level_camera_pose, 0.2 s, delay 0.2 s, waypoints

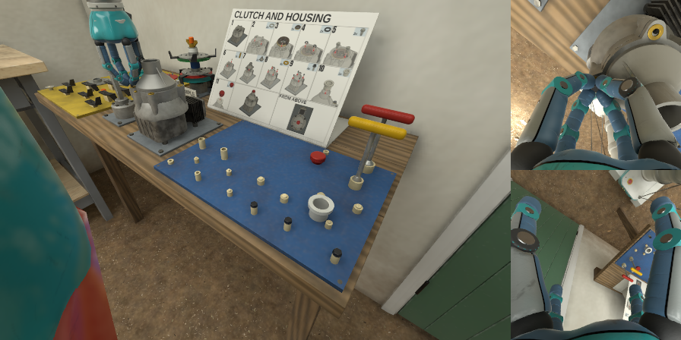R 394 -212 -61, 0 100 0, -68 0 73, 126, tips 0 -73 123, 72 0 123, 0 72 123, -72 0 123. L -283 143 525, -1 100 0, 62 0 78, 6, tips 0 9 124, 10 0 124, 0 -10 124, -10 0 122. Base. Head 47 37. Camera 1089, 0 61 79, 100 0 0
R598447235500600500432500573126t500500500i500500500m500500500r500500500 L429536381499600500562500578006t500500500i500500500m500500500r500500500 B500500500 E500500

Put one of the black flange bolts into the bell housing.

R599447235 L430536381499600500562500578016t500506500i505500500m500495500r495500500 B499500500 E496497
